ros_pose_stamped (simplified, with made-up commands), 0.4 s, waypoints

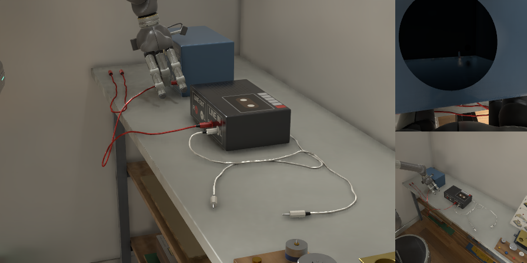R 597 222 33, 22 -9 -97, 11 -99 11, 0, tips 0 -15 159, 30 109 169, 0 9 159, -30 109 169. Base. Camera 476 -1600 571, 11 93 -35, 99 -12 -1
pose: {position: {x: 0.5972, y: 0.2215, z: 0.0329}, orientation: {x: 0.991, y: 0.061, z: 0.109, w: 0.050}}
gripper: {position: 0.0001}
thumb: {thumb_x: 0.0000, thumb_y: -0.0145, thumb_z: 0.1587}
index: {index_x: 0.0303, index_y: 0.1093, index_z: 0.1687}
middle: {middle_x: 0.0000, middle_y: 0.0089, middle_z: 0.1593}
ring: {ring_x: -0.0303, ring_y: 0.1090, ring_z: 0.1689}
base: {forward: 0.0000, left: 0.0000, turn_left: 0.000}

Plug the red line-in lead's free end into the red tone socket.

pose: {position: {x: 0.5992, y: 0.2213, z: 0.0329}, orientation: {x: 0.991, y: 0.059, z: 0.108, w: 0.050}}
gripper: {position: 0.0088}
thumb: {thumb_x: 0.0000, thumb_y: -0.0193, thumb_z: 0.1581}
index: {index_x: 0.0303, index_y: 0.1224, index_z: 0.1583}
middle: {middle_x: 0.0000, middle_y: 0.0161, middle_z: 0.1598}
ring: {ring_x: -0.0303, ring_y: 0.1226, ring_z: 0.1590}
base: {forward: -0.0006, left: 0.0000, turn_left: 0.000}
